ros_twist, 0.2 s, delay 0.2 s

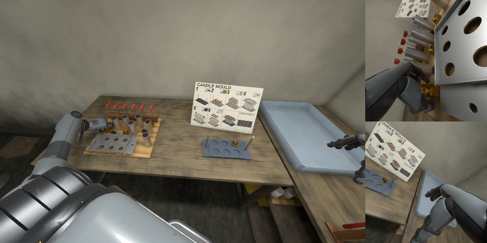R 515 -328 298, 0 -1 -100, 99 15 -1, 96, tips 17 -13 122, 29 106 123, 6 107 125, -18 107 121. L 376 745 38, 33 39 -86, -85 51 -9, 28, tips 17 -16 124, 26 -76 125, 6 -44 75, -13 -41 67. Base. Head 27 45. Camera 123 38 646, 63 32 -70, 46 -89 0

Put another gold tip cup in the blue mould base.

right_twist: {linear: {x: 0.000, y: 0.000, z: 0.000}, angular: {x: 0.00, y: 0.00, z: 0.00}}
right_gripper: {position: 0.096}
right_thumb: {thumb_x: 0.000, thumb_y: 0.000, thumb_z: 0.000}
right_index: {index_x: 0.000, index_y: 0.000, index_z: 0.000}
right_middle: {middle_x: 0.000, middle_y: 0.000, middle_z: 0.000}
right_ring: {ring_x: 0.000, ring_y: 0.000, ring_z: 0.000}
left_twist: {linear: {x: 0.000, y: 0.000, z: 0.000}, angular: {x: 0.00, y: 0.00, z: 0.00}}
left_gripper: {position: 0.023}
left_thumb: {thumb_x: 0.000, thumb_y: -0.024, thumb_z: 0.000}
left_index: {index_x: -0.002, index_y: 0.027, index_z: 0.000}
left_middle: {middle_x: 0.000, middle_y: 0.000, middle_z: 0.000}
left_ring: {ring_x: 0.000, ring_y: 0.000, ring_z: 0.000}
cmd_vel: {linear: {x: 0.000, y: 0.000}, angular: {z: 0.00}}
head: {pan: 0.00, tilt: 0.00}
